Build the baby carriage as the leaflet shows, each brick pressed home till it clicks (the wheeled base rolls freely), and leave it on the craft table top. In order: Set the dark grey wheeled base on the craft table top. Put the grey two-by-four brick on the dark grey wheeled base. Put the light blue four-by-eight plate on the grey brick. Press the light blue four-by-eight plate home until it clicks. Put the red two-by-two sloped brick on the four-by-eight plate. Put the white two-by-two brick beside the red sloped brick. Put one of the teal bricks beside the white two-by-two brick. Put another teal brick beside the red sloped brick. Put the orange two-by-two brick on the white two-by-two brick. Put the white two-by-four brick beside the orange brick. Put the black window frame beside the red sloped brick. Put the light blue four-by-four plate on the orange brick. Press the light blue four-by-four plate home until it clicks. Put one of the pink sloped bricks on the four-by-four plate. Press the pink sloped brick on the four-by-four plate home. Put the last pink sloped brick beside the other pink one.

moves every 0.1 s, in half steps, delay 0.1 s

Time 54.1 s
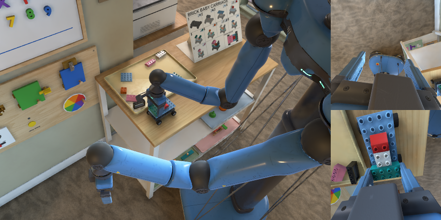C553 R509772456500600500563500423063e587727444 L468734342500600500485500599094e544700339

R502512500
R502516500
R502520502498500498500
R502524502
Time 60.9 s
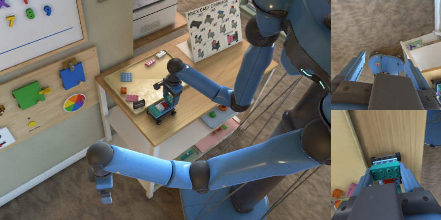C553 R528769471500600500564500423063e600727441 L468734342500600500485500599094e544700339

R500508500
R502504500
hold
hold
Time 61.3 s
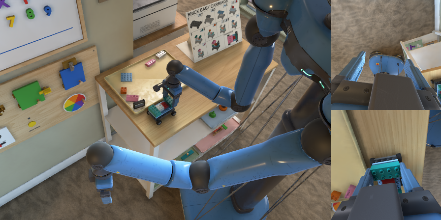C553 R528771471500600500564500423063e601727440 L468734342500600500485500599094e544700339

hold
R500500500
hold
R498502500500502500500
R500504500
R500508500
R500512500
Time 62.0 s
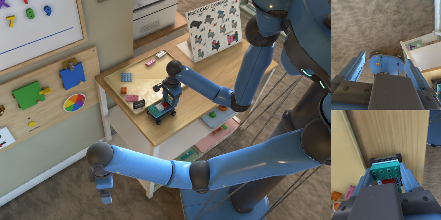C553 R528772471500600500563500422063e600727440 L468734342500600500485500599094e544700339

R502516500500500498500
R502520500
R502524500500500496500
R502526500
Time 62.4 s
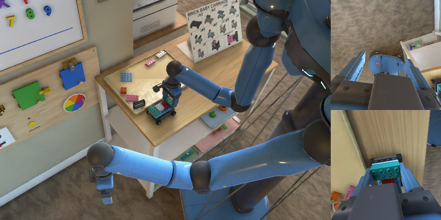C553 R528772471500600500563500422063e600727441 L469734342500600500485500599094e544700339

hold
hold
hold
R502512500500500500500
R502504500498500502513
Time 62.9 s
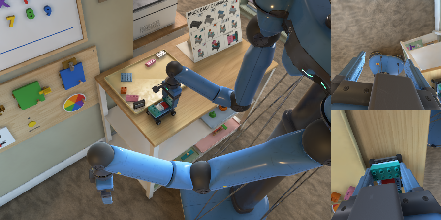C553 R528773471500600500563500422063e600727441 L469734342500600500485500599094e544700339

R502500500
hold
hold
hold
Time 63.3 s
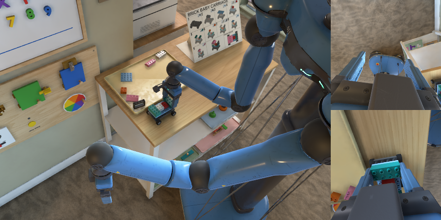C553 R528773471500600500563500422063e601727440 L468734342500600500485500599094e544700339

hold
R500494500
R500466500
R492438505500502500469
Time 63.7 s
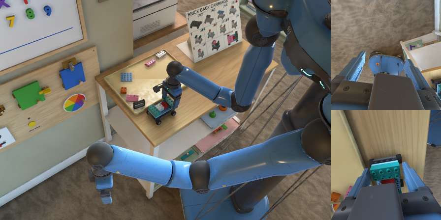C553 R528772471500600499563500422076e601727440 L468734342500600500485500599094e544700339

R460450520500512500500
R421478535500524500500
R400502545500532498500
R394518550500534500500
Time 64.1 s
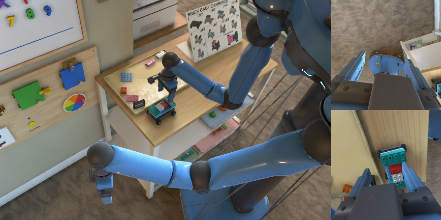C553 R519763474499600500555500417066e590727445 L469733342500600500485500599094e544700339

R394526550500534500500
R394526550502536502500
R394526550502536502500
R396528547500534502500
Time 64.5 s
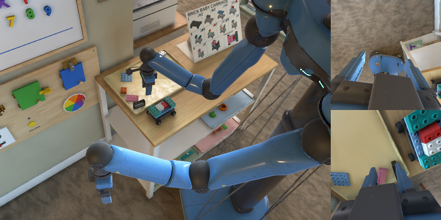C553 R495768485500600500531499405045e567723455 L468734342500600500485500599094e544700339

R400530545500532502500
R411530540502528502500
R431530532502522502500
R452528522500516502500
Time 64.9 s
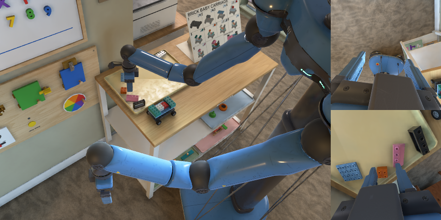C553 R473774495501600500507500400045e546712464 L468734342500600500485500599094e544700339

R477516510
R494504503502502504500
hold
hold
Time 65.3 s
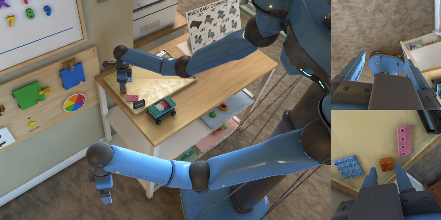C553 R467778498500600500499500400045e539706467 L468734342500600500485500599094e544700339

R500520498500500500500
R500538498
R502534500500502500500
R500522500
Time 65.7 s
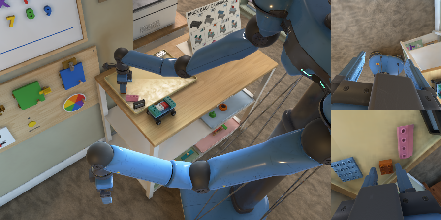C553 R467782498500600500499500400045e539705467 L468734342500600500485500599094e544700339

R500510500
hold
R502500500
R502500500500500500460
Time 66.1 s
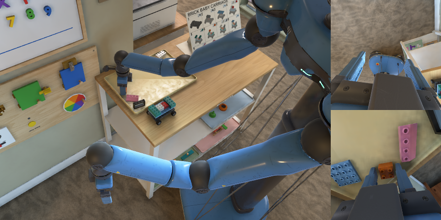C553 R467785498499600500498500400045e538704467 L468734342500600500485500599094e544700339

R500500500500500500460
R500500500500500500460
R500498500500500500460
hold
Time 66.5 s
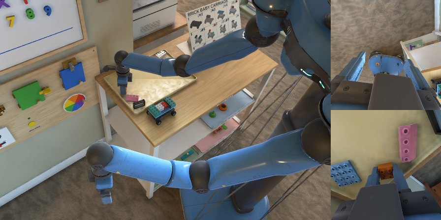C553 R467786498499600500498500400034e538704467 L468734342500600500485500599094e544700339

hold
R500496500
R500492500
R500490500
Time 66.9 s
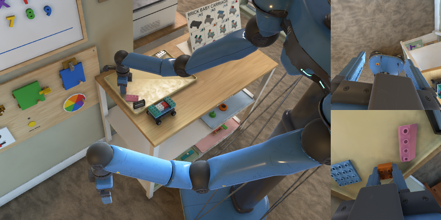C553 R467785498500600500498500400031e538704467 L468734342500600500485500599094e544700339

hold
hold
hold
L500498500
R500492500e500494500 L500492500e500494500
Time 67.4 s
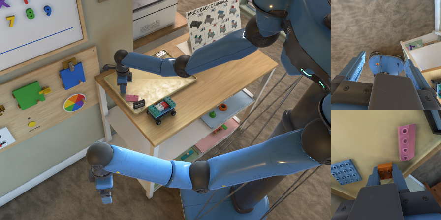C553 R467784498500600500498500400031e538705467 L468734342500600500485500599094e544700339

R500484500e500486500 L500484500e500486500
R502484500e500484500 L502484500e500484500
hold
hold
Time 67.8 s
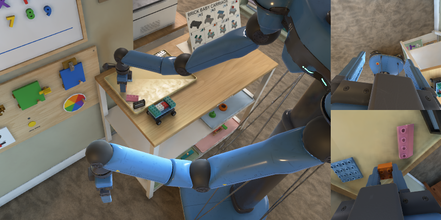C553 R467781498500600500498500400031e538702467 L468731342500600500485500599094e544697339

hold
hold
R500468500
R504438496500498500500
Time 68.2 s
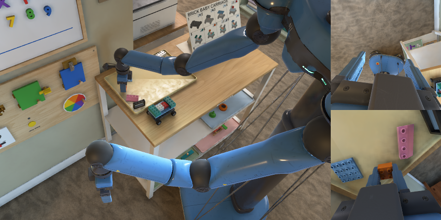C553 R467781498500600500498500400031e538702467 L468731342500600500485500599094e544697339

R528434477500488500500
R556446457500478498500
R577462441500470498500
R586476434498464498500
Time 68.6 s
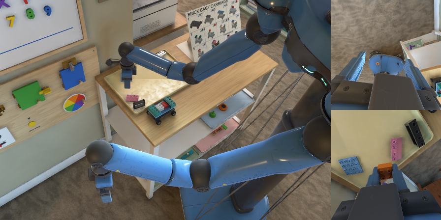C553 R475767492499600501510501401031e547710462 L468731342500600500485500599094e544697339

R590486430498464498500
R590490430500464498500
R590492430500462498500
R588492432498462498500
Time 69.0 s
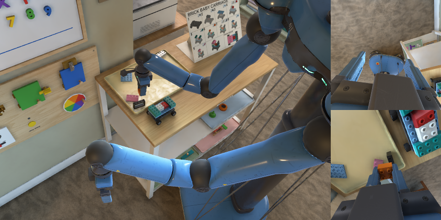C553 R494764477499600501537501407031e567720453 L468731342500600500485500599094e544697339

R583494436498466498500
R575498443500470498500
R560506454500476498500
R543512466498482498500
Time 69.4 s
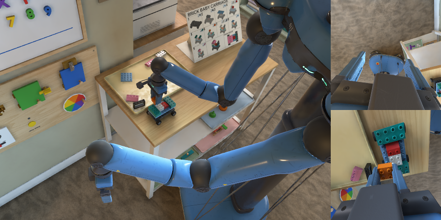C553 R510763465499600500556501417031e585724446 L468731342500600500485500599094e544697339

R522508482
R506502495500498500500
R500500500
hold
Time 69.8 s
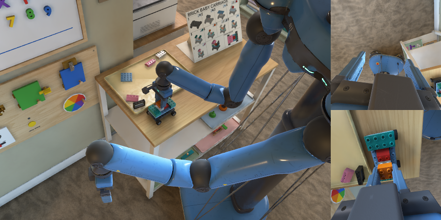C553 R516764461500600500563500422031e592725444 L468731342500600500485500599094e544697339

R500500500
R498504500
R498508500
R498508500
R500506500
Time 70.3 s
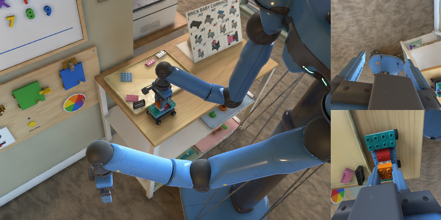C553 R515765461499600500563500422031e592725444 L468731342500600500485500599094e544697339

R502504500
hold
hold
hold
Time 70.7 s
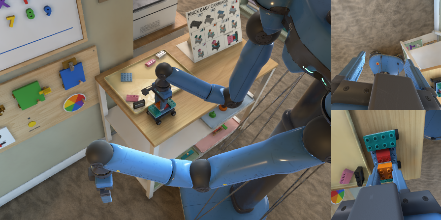C553 R515766461500600500563500422031e592725444 L468731342500600500485500599094e544697339

R500500500500502500500
R500502500
R500502500
R500504500
R500508500
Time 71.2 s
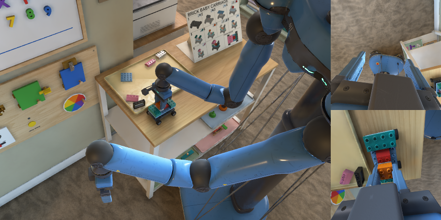C553 R515767461500600500562500422031e592725444 L468731342500600500485500599094e544697339

R500512500500500498500
R502516500
R502520500
R502518502
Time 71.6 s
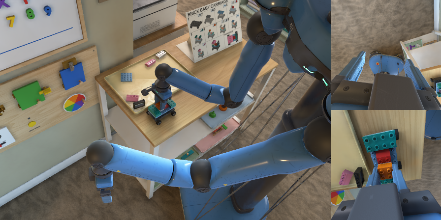C553 R515768461500600500562500422031e592724444 L469731342500600500485500599094e544697339

hold
hold
hold
L496500502
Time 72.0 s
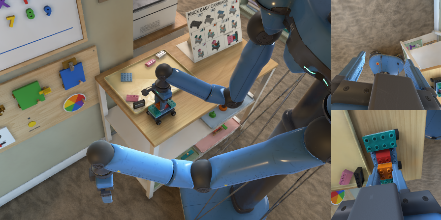C553 R515768461499600500562500422031e592724444 L469731342500600500485500599094e544697339

hold
hold
R502510502
R502502502500500498513
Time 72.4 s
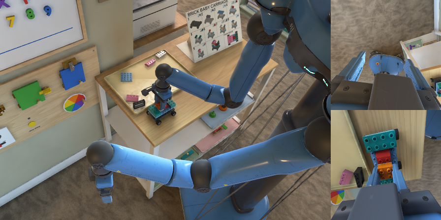C553 R515768461499600500562500422031e592725444 L469731342500600500485500599094e544697339

hold
R500502500
hold
hold
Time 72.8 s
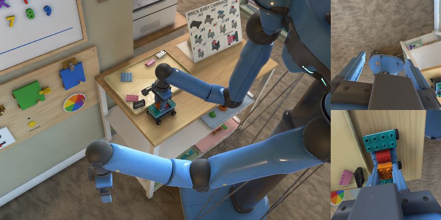C553 R515768461500600500562500422031e592725444 L468731342500600500485500599094e544697339

hold
R500494502
R500466504500498500500
R501442516500492500536
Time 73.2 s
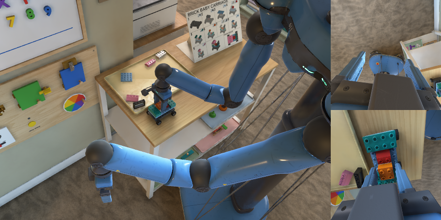C553 R515768461500600500562500422044e592725444 L468731342500600500485500599094e544697339

R501452556500474500500
R501476598500458500500
R502490618500450500500
R503494624500446500500
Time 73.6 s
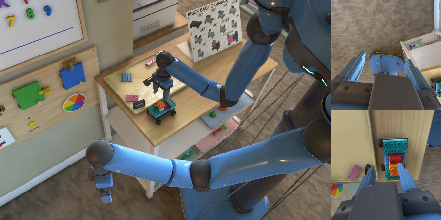C553 R515759469500600500573500431055e586724446 L468731342500600500485500599094e544697339

R503492624502446500500
R505488622502446500500
R505488620502446500500
R503490622502446500500
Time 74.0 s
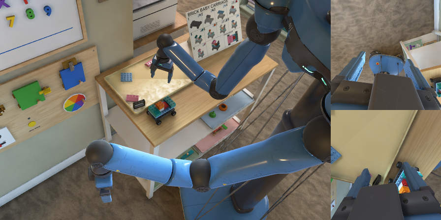C553 R516757496500600499594500465080e577722455 L468731342500600500485500599094e544697339

R503492622502446500500
R503494622502446500500
R503496624502446500500
R503494624502446500500
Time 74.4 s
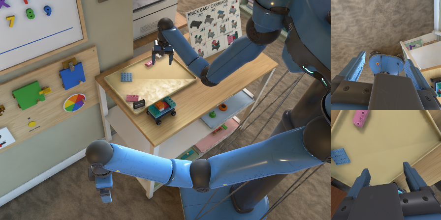C553 R516754526500600499599500511080e569717470 L468731342500600500485500599094e544697339

R503494622502446500500
R503494620502446500500
R502494614502448500500
R501494604502454500500
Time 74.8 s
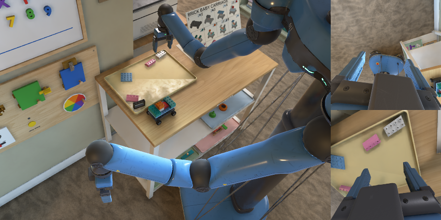C553 R517753553500600499587500550080e562706489 L468731342500600500485500599094e544697339

R501496584502462500500
R502496562502472502500
R501498534502486502500
R499498510502496500500
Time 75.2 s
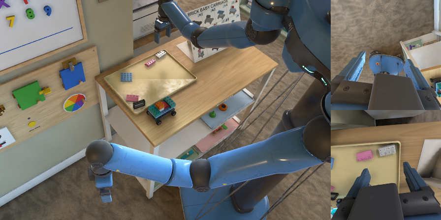C553 R517753572500600499569500573080e558692504 L468731342500600500485500599094e544697339

hold
hold
R500502500 L500500500
R502510500e500508500 L500508500e500510500
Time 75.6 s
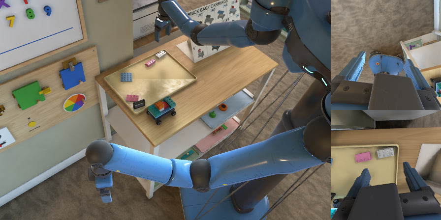C553 R517752573500600500567500574080e557691505 L468731342500600500485500599094e544697339

R502522500e500524500 L500522500e500524500
R500536500e500536500 L502538500e500538500
R500548500e500540502 L500548500e502544500
R500550500e500540502 L500550500e502544500
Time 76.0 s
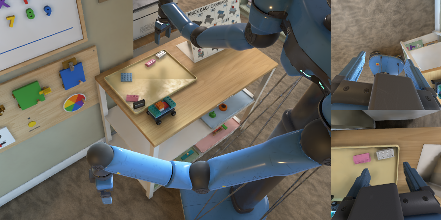C553 R517757573500600500567500574080e557695505 L468736342500600500485500599094e544702339

R500542500e500540502 L500542500e500540500
R500538500e500538500 L500538500e500540500
R500536500e500538500 L500536500e500538500
R500536500e500538500 L502536500e500538500
